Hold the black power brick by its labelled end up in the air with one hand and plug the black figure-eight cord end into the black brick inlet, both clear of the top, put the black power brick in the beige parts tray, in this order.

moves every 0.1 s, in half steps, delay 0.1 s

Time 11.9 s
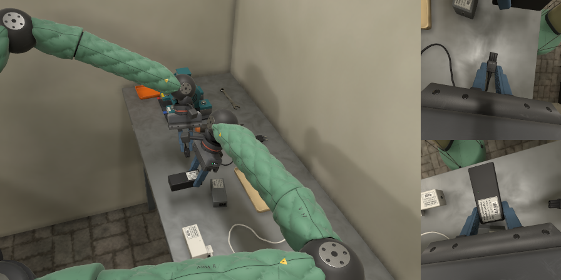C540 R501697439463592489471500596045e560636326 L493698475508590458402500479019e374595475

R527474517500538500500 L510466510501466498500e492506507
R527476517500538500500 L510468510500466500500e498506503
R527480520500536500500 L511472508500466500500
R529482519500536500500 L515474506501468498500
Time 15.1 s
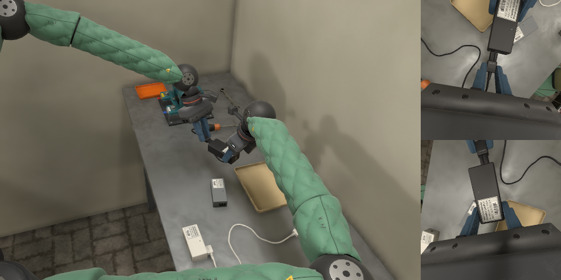C540 R529688456471592526565500576045e561633316 L509686476532590472434500424019e376583468

L502496494
L503496492
L506496492
R494494501
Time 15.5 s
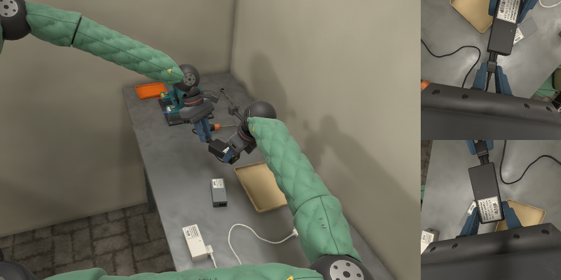C540 R529688456471592525565500576045e560633316 L510686475532591472435500424019e377583468

L503496492
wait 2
L494498498
L488498503
L489498504
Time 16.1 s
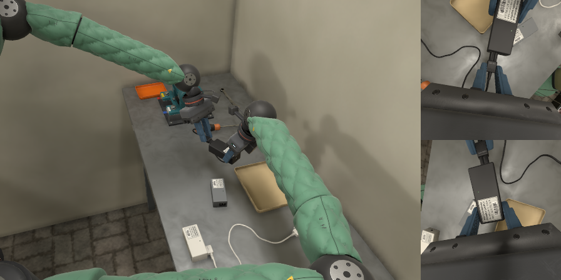C540 R529687456471592525565500576045e560633316 L510686475532591472435500424018e377583468

hold
hold
hold
L498494499
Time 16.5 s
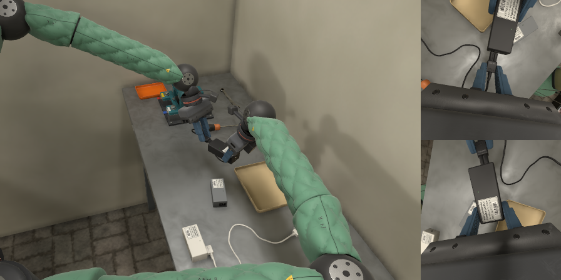C540 R529688456471592526565500576045e560633316 L509686476532590472434500424018e376583468

L498494499
L500494497
L501496496
L503496492
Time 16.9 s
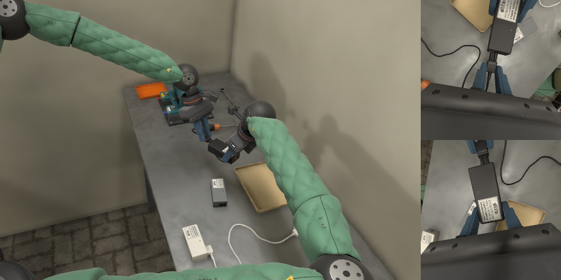C540 R529688456471592526565500576045e560633316 L509686476532590472434500424018e376583468

L504496491
L504496491500502497500
hold
L502498494498500499500
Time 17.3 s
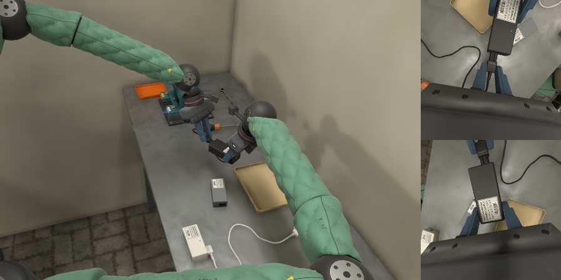C540 R529687456471592525565500576045e561633316 L510686475532591472434500425018e377583468

hold
L499496494
L493496500
L489496504
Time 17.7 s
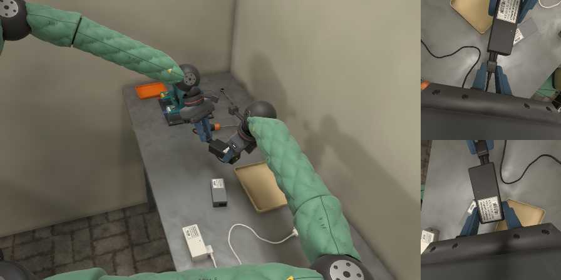C540 R529688456471592525565500576045e561633316 L510686475532590472434500425018e377583468

L489498504
hold
hold
hold
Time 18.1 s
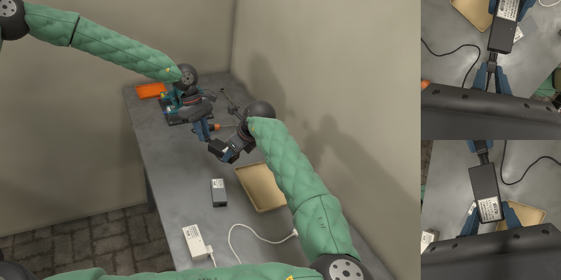C540 R529688456471592526565500576045e560633316 L509686476533590471434500425018e375584469

L498494499
L498494499e520516497
L501496496
L503496492
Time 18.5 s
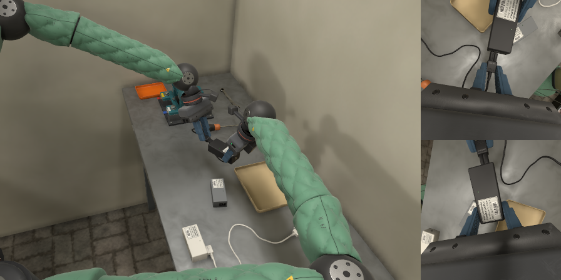C540 R529688456471592526565500576045e561633316 L509686476533590472434500425018e376583468

L503496492
L506496492
hold
hold
